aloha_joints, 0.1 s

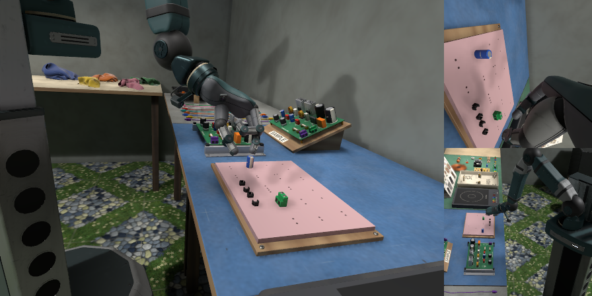R joints 86 50 119 -45 -56, 78 -565 897, -47 -51 -72, 71 -70 3, 10, tips 15 29 125, 15 64 125, 6 43 75. Torso joints 725. Base. Camera -321 -748 1044, 82 47 -33, 52 -85 8
[1.504, 0.879, 2.073, -0.791, -0.981, 0.10, 0.015, 0.029, 0.125, 0.015, 0.064, 0.125, 0.006, 0.043, 0.075, 0.725, 0.000, 0.000, 0.000]

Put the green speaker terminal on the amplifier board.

[1.509, 0.889, 2.020, -0.747, -0.983, 0.10, 0.015, 0.030, 0.124, 0.015, 0.065, 0.125, 0.006, 0.043, 0.075, 0.725, 0.000, 0.000, 0.000]
